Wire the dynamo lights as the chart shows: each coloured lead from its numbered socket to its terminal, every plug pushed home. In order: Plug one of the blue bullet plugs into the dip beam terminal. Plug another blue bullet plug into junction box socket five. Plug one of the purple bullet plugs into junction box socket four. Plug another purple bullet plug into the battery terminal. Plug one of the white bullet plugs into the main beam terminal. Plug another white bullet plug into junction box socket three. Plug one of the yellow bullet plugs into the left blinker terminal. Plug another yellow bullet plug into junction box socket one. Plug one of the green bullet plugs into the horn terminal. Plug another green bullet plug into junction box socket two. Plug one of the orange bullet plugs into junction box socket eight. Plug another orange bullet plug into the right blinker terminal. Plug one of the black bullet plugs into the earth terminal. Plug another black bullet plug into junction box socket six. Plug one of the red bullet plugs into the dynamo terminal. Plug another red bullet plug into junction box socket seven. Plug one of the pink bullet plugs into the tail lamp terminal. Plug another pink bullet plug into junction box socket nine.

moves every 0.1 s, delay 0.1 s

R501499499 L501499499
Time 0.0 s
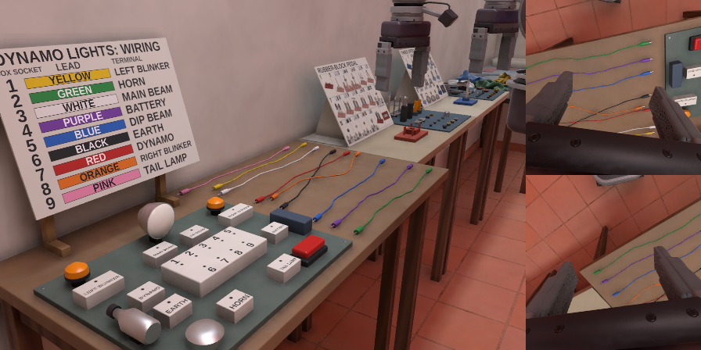C520 R629536519501600500415500447094e667428490 L571541495500600500415500448094e592432455

B502501505
B508504517
B516508533
B523512548
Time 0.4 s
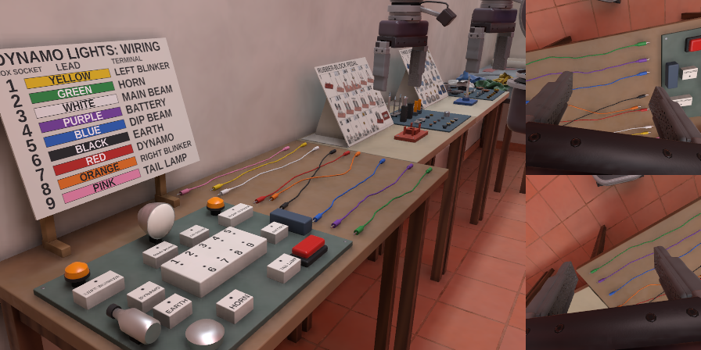C520 R620536519500600500419500441094e661428493 L564541491499600500419500442094e588432453

B528515558
B532517565
B532518567
B530517564
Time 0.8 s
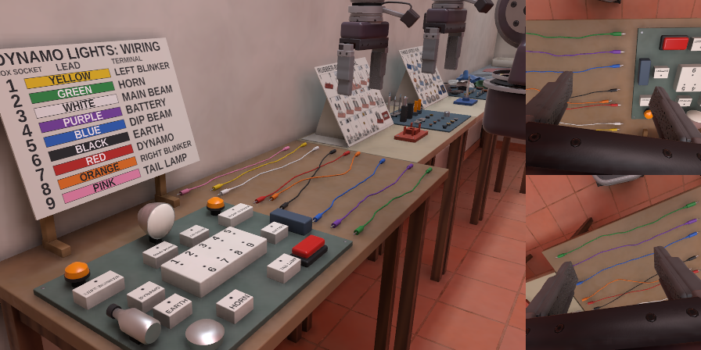C520 R593536519501600499430500428094e637428500 L542541482500600500430500429094e573432447

B527515557
B521511545
B514507530
B506503514
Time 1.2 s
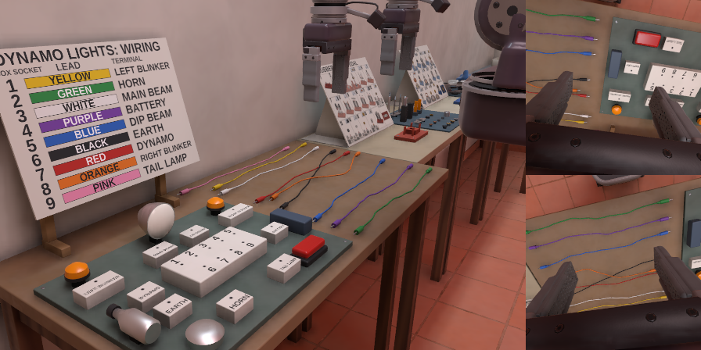C520 R571536513501600500441501419094e619428501 L527541469500600500441500419094e563432440

hold
hold
hold
hold
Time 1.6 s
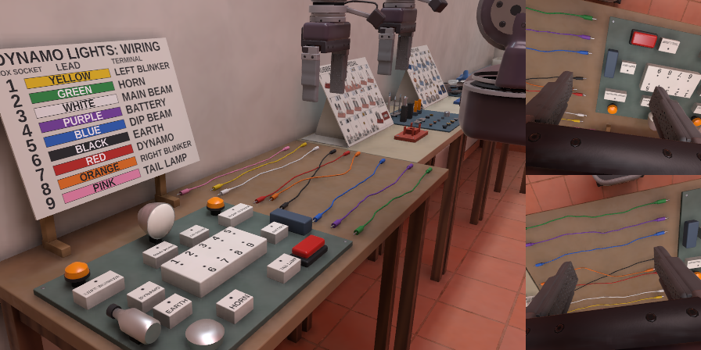C520 R573536513501600500441500419094e618428501 L528541470500600500441500419094e563432440

hold
hold
hold
hold
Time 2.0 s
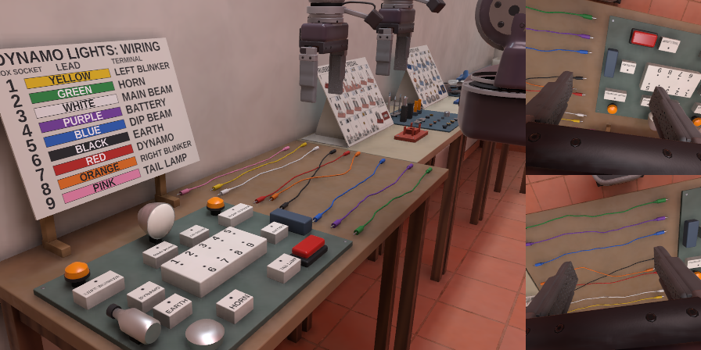C520 R572536513501600500441500419094e618428501 L527541470500600500441500419094e563432440

hold
R501504500e499504500 L501503500e499504500
R500511500e499512500 L500511500e499512500
R500518500e500519500 L500519500e499519500
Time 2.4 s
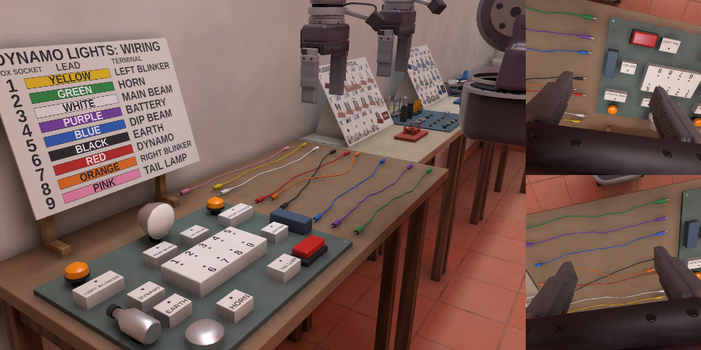C520 R572540513501600500441500419094e618431501 L527545470500600500441500419094e563434440

R501523500e498522500 L501524499e498523501
R501525499e497522501 L502525499e498523502
R501523499e498522500 L501522499e499522501
R501519499e500520500 L501519500e500520500
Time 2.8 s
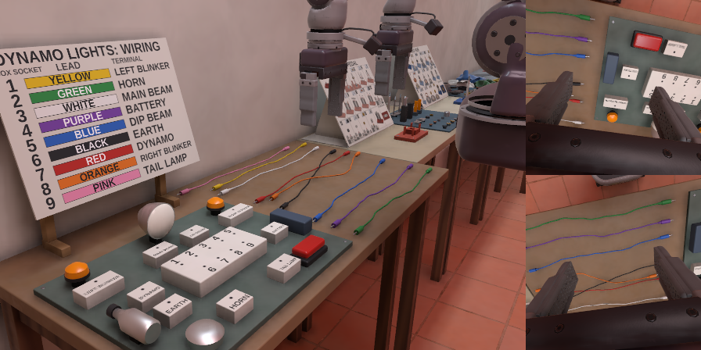C520 R572550513501600500441500419094e617440502 L527556470500600500441500419094e562444441

R502519499e501520500 L501519500e500520500
R502515500e503519499 L501515500e502518498
R501508500e505514499 L501508499e504513497
hold
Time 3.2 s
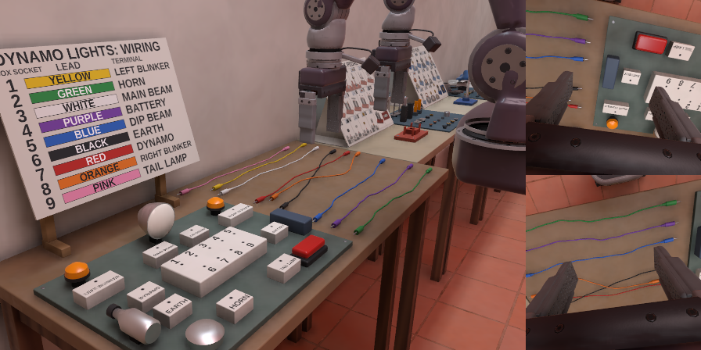C520 R572556513501600500441500419094e618448501 L527561470500600500441500419094e563452440

hold
hold
L501500500
R501500500500500500460 L501500500500500500460
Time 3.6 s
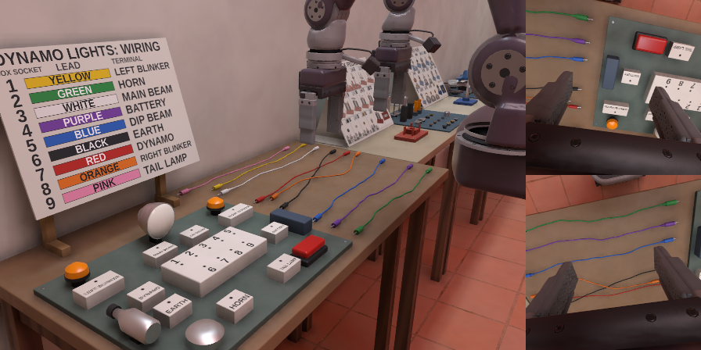C520 R572556513501600500441500419093e618448501 L527561470500600500441500419094e563452440

R504500510500504501460 L501500505501501501460
R507501525501510503460 L501500513503503503460
R510502539502515507478 L500500520508504507477
R511504549504518511500 L500501525513503510500
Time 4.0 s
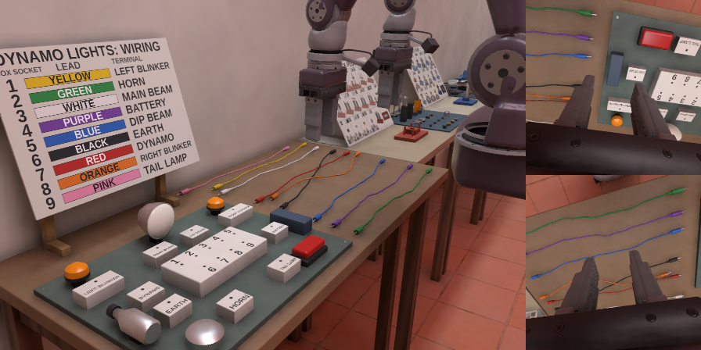C520 R575557526493600501429496430032e620448505 L527561476493599509437502422032e564452441

R511505552506520515500 L500503527516499512500
R510506551507521517500 L500505525518494513500
R510509551509523516500 L499506522518490514500
R510511551511524514500 L499507520516487514500e500502517
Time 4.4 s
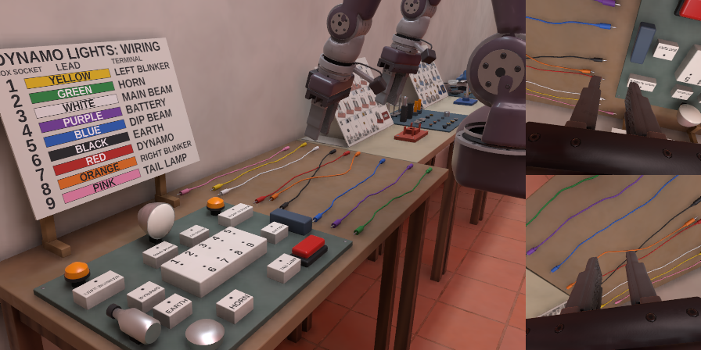C520 R578560546475596514414484452032e624449511 L527564486475593529443510419032e567453442

R513515552513524511500 L500510520512485515500
R516519555514525508500 L499513518507483517500
R516522552514525504500 L498516513502482519500
R516523548514524501500 L499516510498481521500
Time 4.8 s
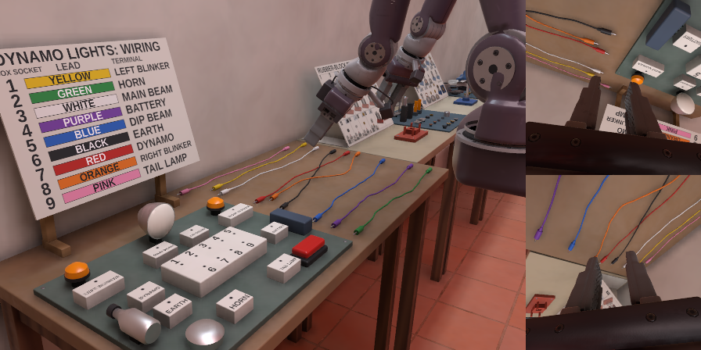C520 R583568568474587541404479482032e619455522 L526570494447580529462508408032e567459458

R516523541514522497500 L499516506495479521500
R515520534514519495500 L500516502494478520500
R513519528513517493500 L501515499495477519500
R511518523511516493500 L502514498497476516500
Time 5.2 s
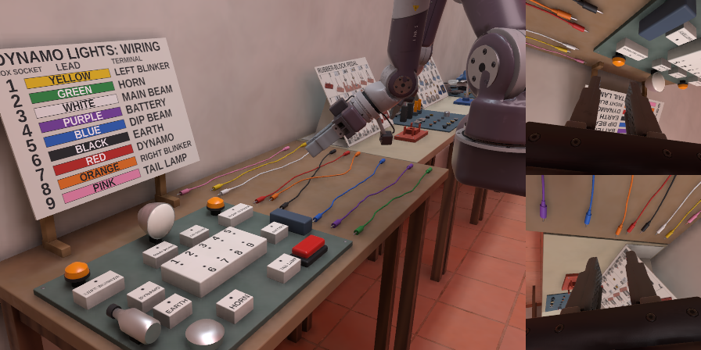C520 R589577584494579561401487507032e608466533 L525577497421561502494494400032e575475479

R509517519510515493500 L503514497499474513500
R508515515509514493500 L503514497500473510500
R507514512509513493500 L504514496502472507500
R506513510508513494500 L505514495503472505500
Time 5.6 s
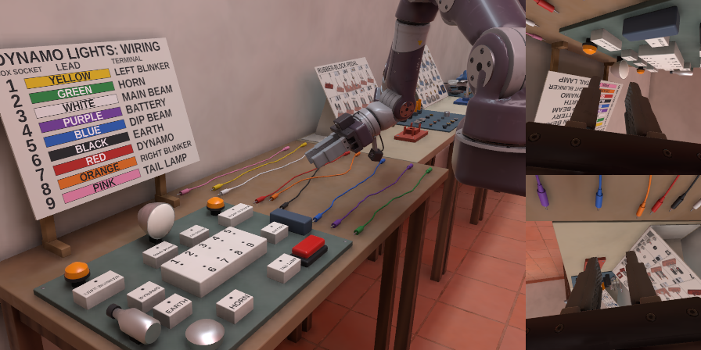C520 R593586593518569570404495529032e598478538 L527584496421549464540497408032e578491490

R505513509507512495500 L505515495504472502500
R506514508507512495500 L506516496505472500500
R505518507506512495500 L507520497506472497500
R504523507505512496500 L507525498506473495500
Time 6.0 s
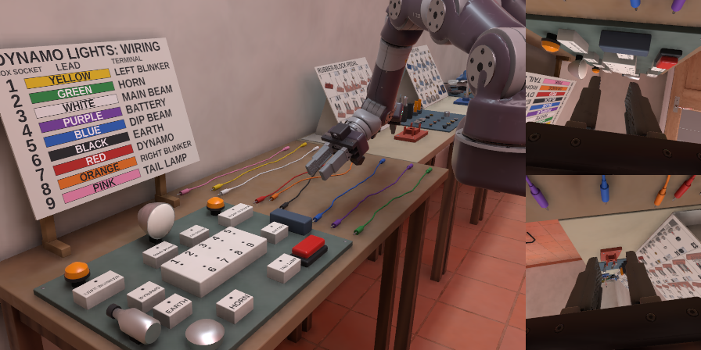C520 R596593597536561571411499546032e591490541 L530592495443553437575502433032e573503494

R502527506504509497500 L506529498504479495500
R501528502502505498500 L505530499502488497500
R500520500501502499500 L503521499502495499500
R500507499 L502508498
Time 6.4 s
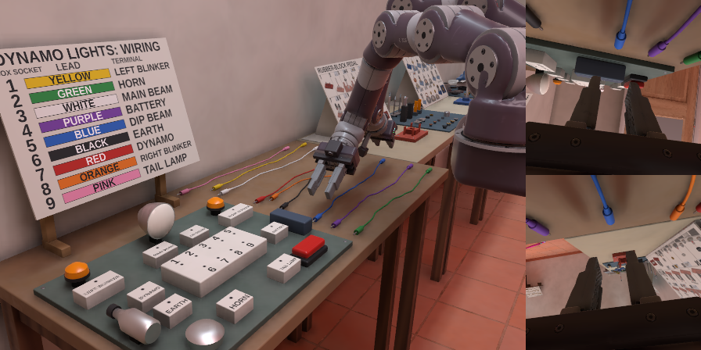C520 R596603599543557569415500553032e587504544 L531603495456557431585500447032e568516495

hold
hold
hold
hold
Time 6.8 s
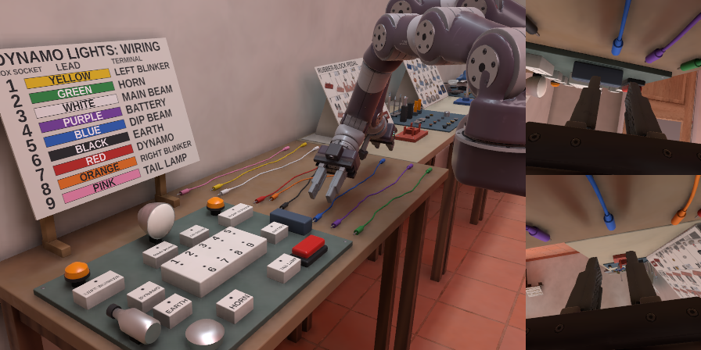C520 R596603599543557570415500553032e587504544 L531603495456557431585500447032e568515495

hold
R500498498 L499499498
hold
hold
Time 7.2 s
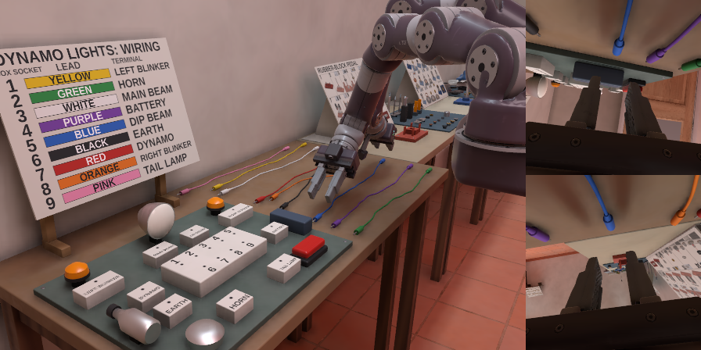C520 R596603599543557570415500553032e587504543 L531603495456557431584501447032e568515495

hold
R500503499 L500503500
R500507500 L500507500
R499511500 L500511500500499500500
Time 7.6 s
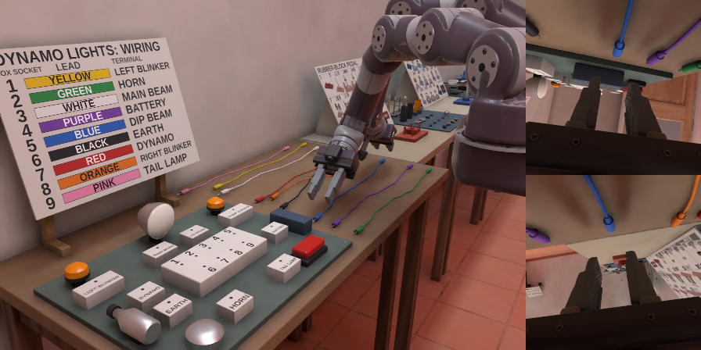C520 R595605599543557570415500553032e586506544 L531605495456557431585500447032e568517495

R499514500500499500500 L500514501
R499516499 L500516500500499500500
R500516499 L500516499
R500512499 L500513499
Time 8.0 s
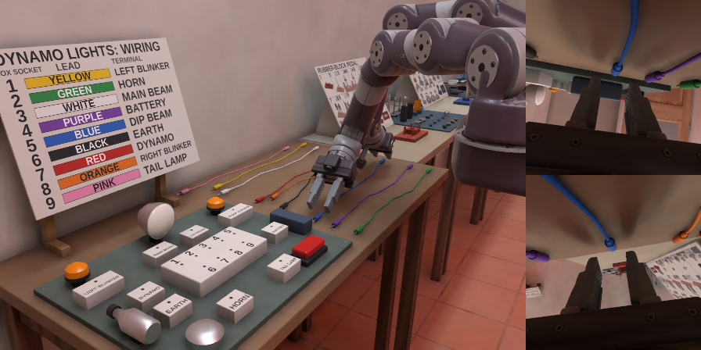C520 R595613599543557570415500552032e586513544 L531612496457557430585500448032e568525495

R500507499 L501508499
R500503498 L501504498
hold
hold
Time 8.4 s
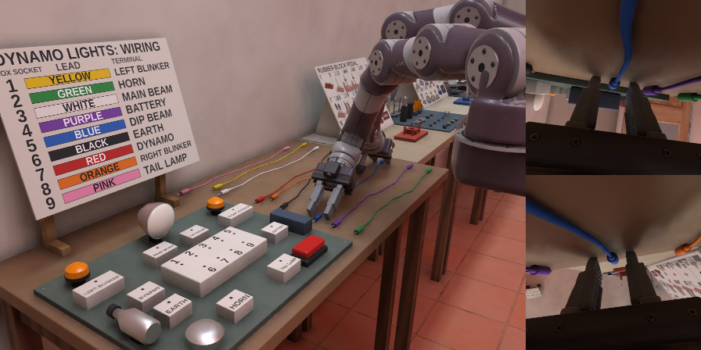C520 R595614599542557570415500552032e585515545 L531614496457557430585500448032e568528495

hold
R500499499500500500468 L500499499500500500468
hold
hold
hold
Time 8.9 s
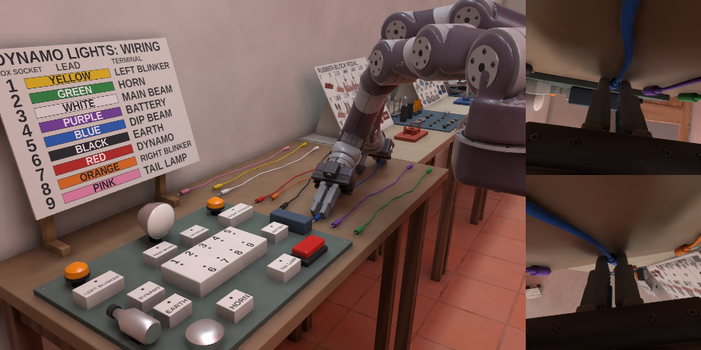C520 R595615599542558570415500552010e585515545 L531614496457557430585500448011e568528495

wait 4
R501498498
hold
hold
hold
R500488495501501502500 L498487496502497503500
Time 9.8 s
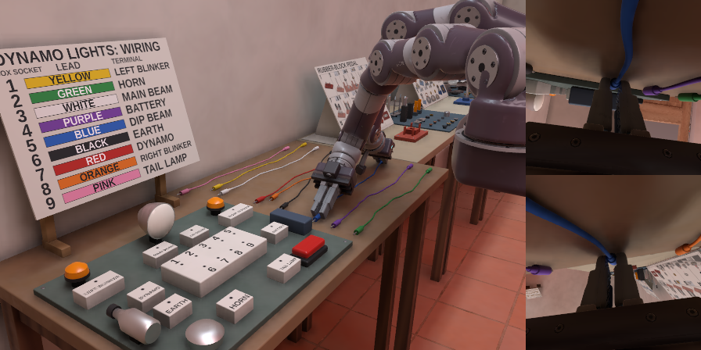C520 R595614599542558570414500552010e585515545 L531614496457557430585500448010e568528495

R498477490503503506500 L495476494505493508500
R497474486505508513500 L493473492510491514500
R495476484507512518500 L491476492515490519500
R493478483508514522500 L490478493518491519500
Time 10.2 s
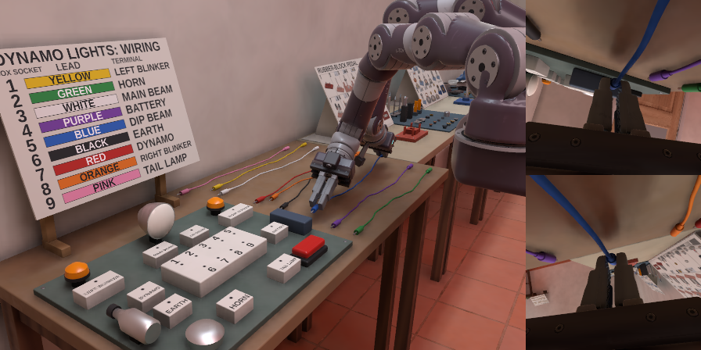C520 R594605594539560570422481560010e585503541 L528604493454559433589524461010e566514494

R492480483508515524500 L490481494520493518500
R492482482507516524500 L490483494521493516500
R491484481506516524500 L490485494522494512500
R488483477505515525500 L488485494525495508500
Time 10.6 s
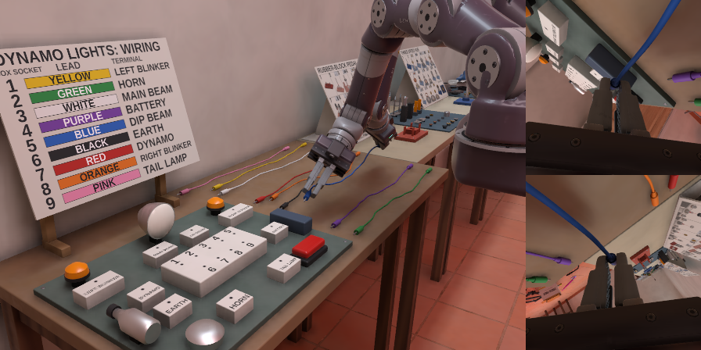C520 R590598588533564569446453570010e586493535 L524598491447565446584551480010e566498489

R486482472503514526500 L486483492526496505500
R482480466501513526500 L485482490527497500500
R478478460499512526500 L483481488529497496500
R476478456497510525500 L482482487528495493500
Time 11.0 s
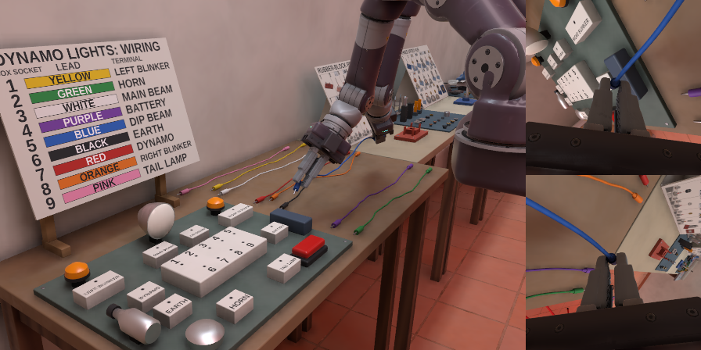C520 R583590575520572566483436575010e589480524 L517591488446580472582557507010e560479476

R475480454496509524500 L482483486527493491500
R474483453495508523500 L482484486526491490500
R474484452493506521500 L481485485524491490500
R473485451492503518500 L480486485521495491500
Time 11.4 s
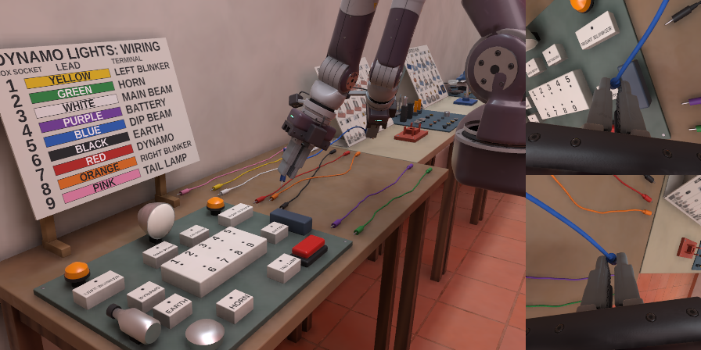C520 R570581553499580560518441579010e594470510 L508583481461592505586534539010e552468456

R473486449491500516500 L479486485519499491500
R473488448490498514500 L480487484516502492500
R473489448490496513500 L479489484514503493500
R472489447490496513500 L478490484513504494500e482501472
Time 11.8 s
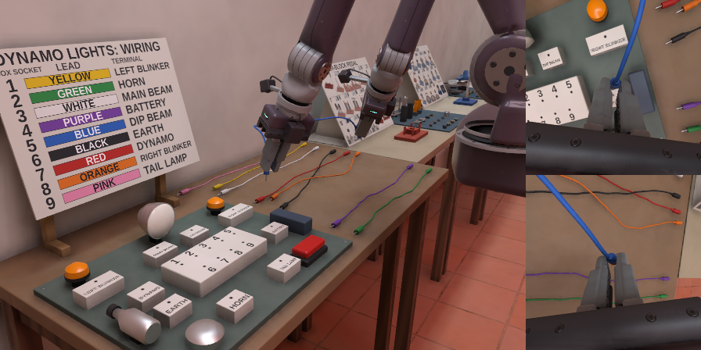C520 R560576533482584551528455585010e599464499 L500578475472592527589514543010e545465441

R472490447489496512500 L478490483513506494500
R474492447488496511500 L479491482511507495500
R474492447488496510500 L479492483510507496500
R474493447489495509500 L479493483508508497500
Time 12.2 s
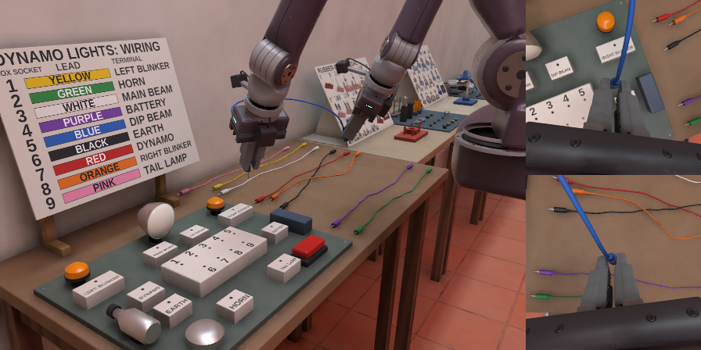C520 R548572511465586537530473592010e603462491 L490574467483588545593499536010e536467430

R473494447489494508500 L478494481507509499500
R474495446490493507500 L477495480505508501500
R474495446492492507500 L477495481503507503500
R475495447493492507500 L477496481502504503500
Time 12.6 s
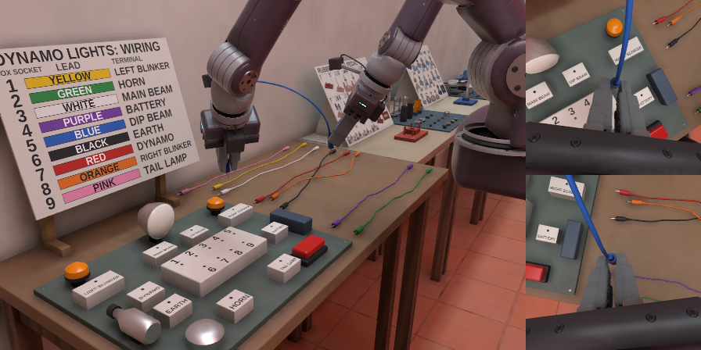C520 R534570485452585519523491597010e602464483 L478572458491583555597496522010e529472422

R476496448494492506500 L477497481501501503500
R478496452495492505500 L479498482501499503500
R482497461496493505500 L482498485500497503500
R489498476 L490498491
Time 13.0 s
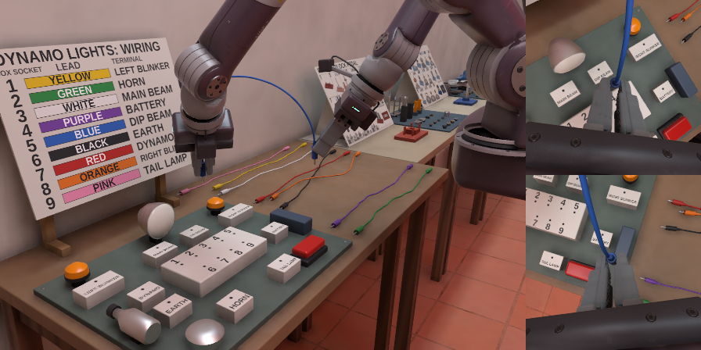C520 R525569467445583509514498599010e598468476 L469571450489582556598498522010e526476418

R498498492499498502500 L498498498
R501498499 L502499501500500501500
hold
hold
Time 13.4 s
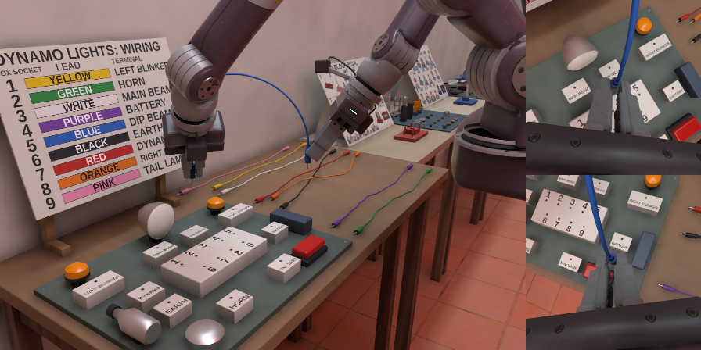C520 R523569463443582507511500599010e599469476 L468571449487582556597500523010e525476417

L501499500
hold
R502499502 L502498501
L502498502
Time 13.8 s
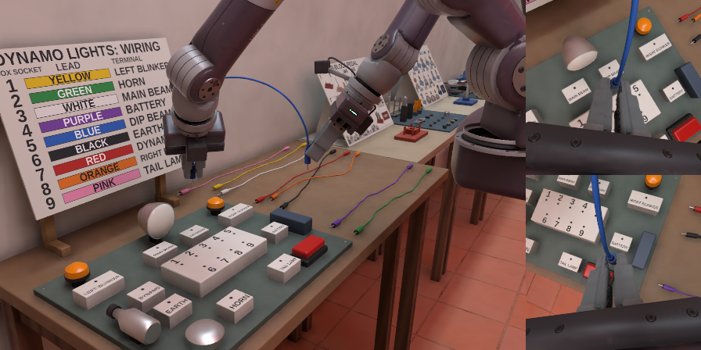C520 R523569463443582507511500599010e599469476 L467571449487582556597500523010e525476417

L502499502
R502500501 L502499501
hold
hold
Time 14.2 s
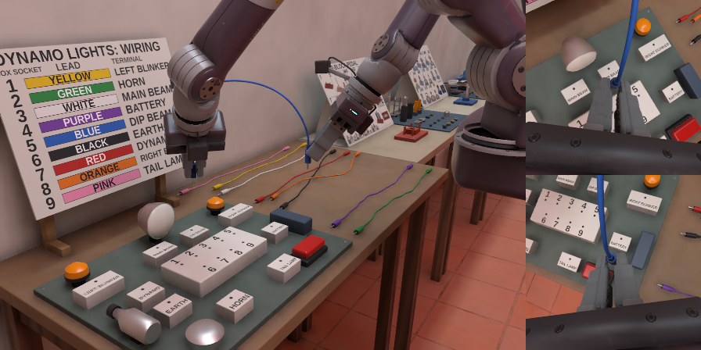C520 R523569463443582507511500599010e599469476 L468571450487582556597500523010e526476417

hold
R490499497 L500499503
R476499494 L499499507
R465501491 L498500509
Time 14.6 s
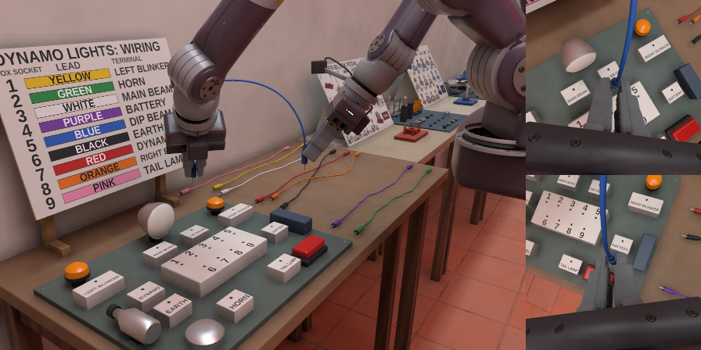C520 R516569461443582507512500599011e594470475 L467571451487582556597500523010e525477418

R458502490 L497502511
R458507489500499502500 L497507511
R460513490 L498512511
R468523492 L499522508
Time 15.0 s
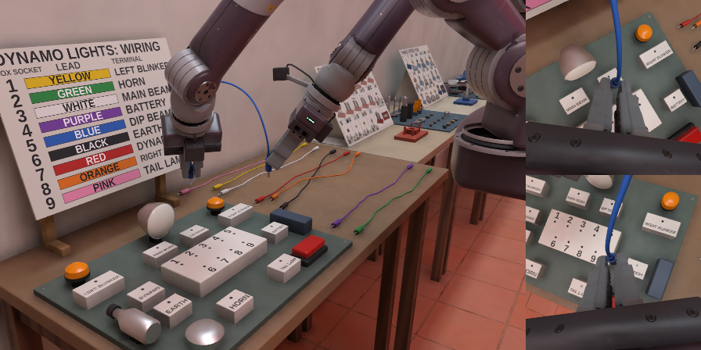C520 R500574457443582507511499599011e582480471 L465575456487582556597499523010e523480421

R478533494 L499531506
R487540497 L501538503
R494541499500500502500 L502540501
R499536499 L502535500500499501500
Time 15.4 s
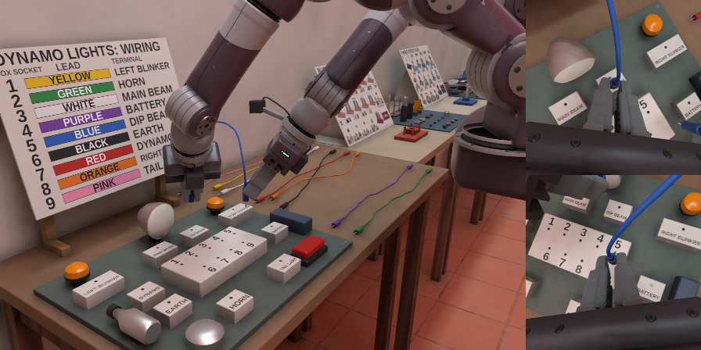C520 R493593456442581507511499599011e575496469 L465593457487582556597499523010e518491422

R502527499 L502527500
R503515500 L502514500
hold
hold
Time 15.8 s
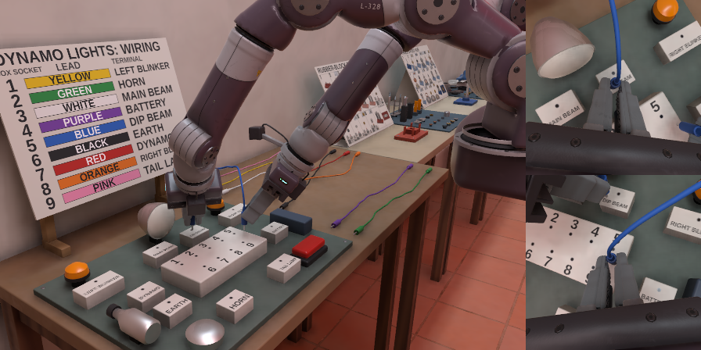C520 R493598456442581507511500599011e574503469 L465599457486582556597500524010e516497422

hold
hold
hold
hold
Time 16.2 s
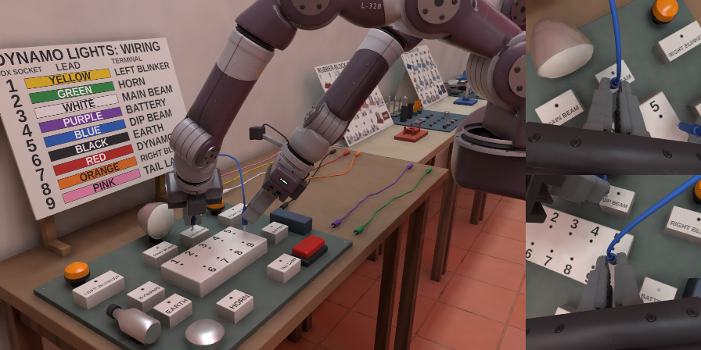C520 R493598456442581507511500599011e574503469 L465598457486582556597500524010e516497422

hold
R496499501 L500499506
R491499501 L499499511
R490500501 L498500512
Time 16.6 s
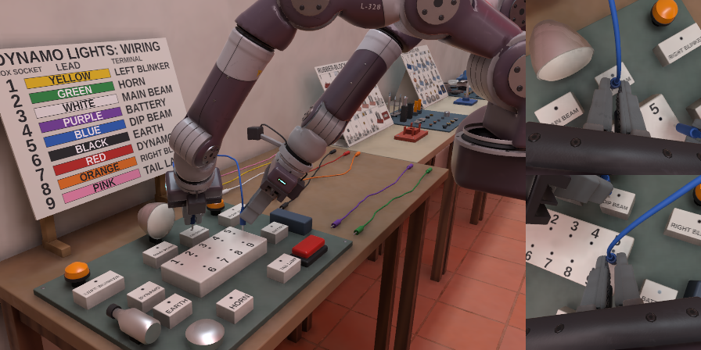C520 R491598456442581507511499599011e573504469 L464599460487582556597500524010e516497424

R491500501 L499501510
R495500500 L500502505
R500501500 L501502501
R502503500 L502503500
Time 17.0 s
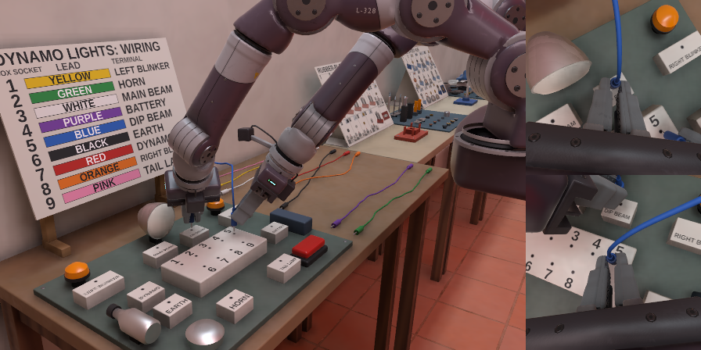C520 R488600456442581507511500599011e571506469 L464600462486582556597500524010e515499425

R502504500 L502504500
R502505501 L501505500
R501505501 L501505500
hold
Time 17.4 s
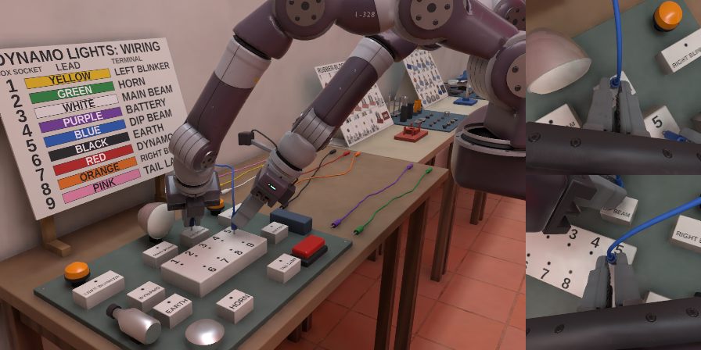C520 R488601456442581507511500599011e571508469 L463602462486582556597500524010e515501425

R502502500
hold
hold
hold
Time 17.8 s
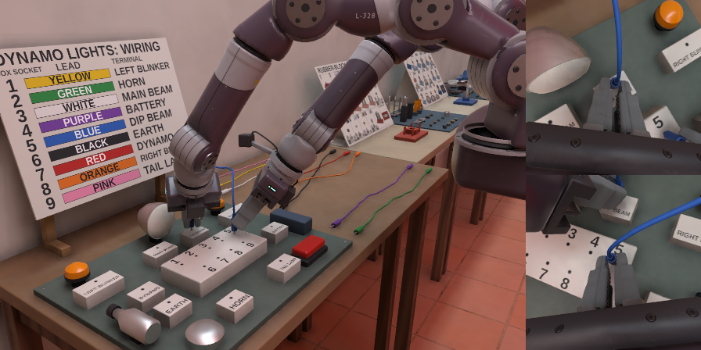C520 R488602456442581507511499599011e571509469 L463602462486582556597500524010e515501425

R502503500 L502503500
R502506500 L502507500
R502509500 L502509500
R502510500 L502510500
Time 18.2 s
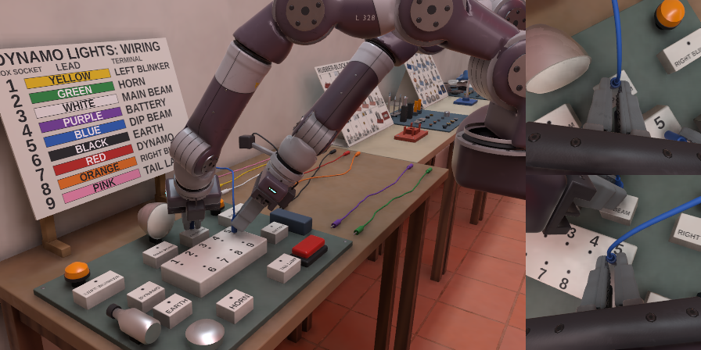C520 R488603456441580507511499599011e571510469 L463604462485581557597501524010e514503425

R502510500
L502506501
L502506500498500499500
hold
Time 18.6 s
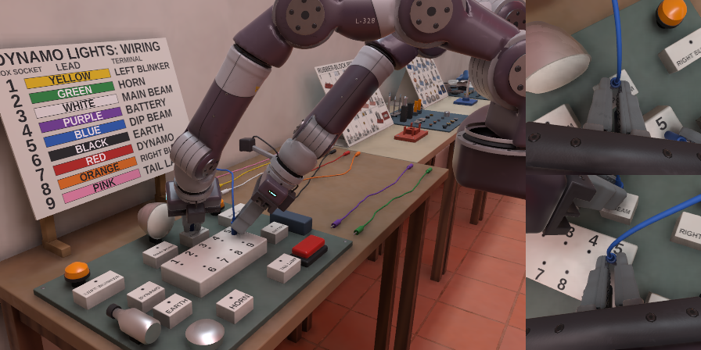C520 R488604456441580507511499599011e571511469 L463604462486581557597500524010e514504425

hold
R502502501 L502501500
R502498501 L502498500
L502497500
hold
